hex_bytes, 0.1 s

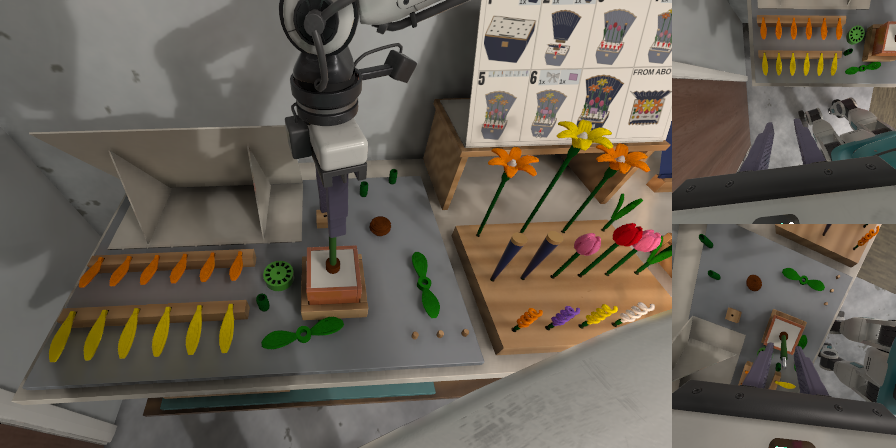R -5 339 307, 2 100 0, 27 0 -96, 38. L -376 230 58, 0 100 0, 98 0 20, 38. Base. Head -22 49. Camera 1333, 0 76 65, 100 0 0

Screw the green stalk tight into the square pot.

7FE7FE83D8278595F3B32800800800800800800B46800800800800800
